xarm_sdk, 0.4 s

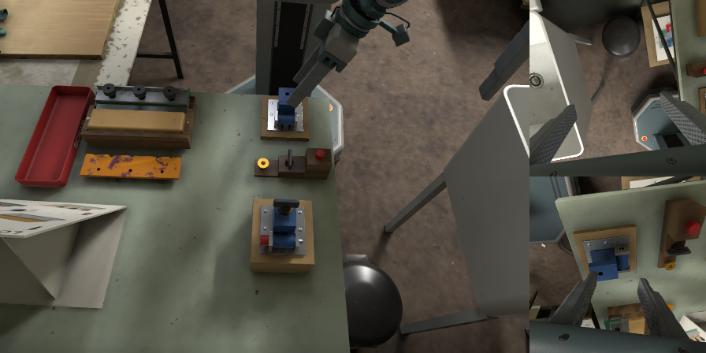R 439 15 918, 8 -42 -90, 97 -16 16, 62. L 572 337 1095, 0 0 -100, 0 -100 0, 128. Base. Camera 938 -27 1451, -48 -1 -88, -9 100 4
right.set_servo_cartesian([438.9, 15.5, 917.7, 170.1, 23.5, 76.8])
right.set_gripper_position(413)
left.set_servo_cartesian([571.8, 337.0, 1095.1, 179.9, 0.1, 0.1])
left.set_gripper_position(850)
base.move(0.0, 0.0, 0.0)

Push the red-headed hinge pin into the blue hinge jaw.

right.set_servo_cartesian([480.8, 39.1, 914.7, 164.4, -5.9, 53.4])
left.set_servo_cartesian([572.1, 336.7, 1095.2, 180.0, 0.1, 0.1])
base.move(-0.1, 0.0, 0.0)
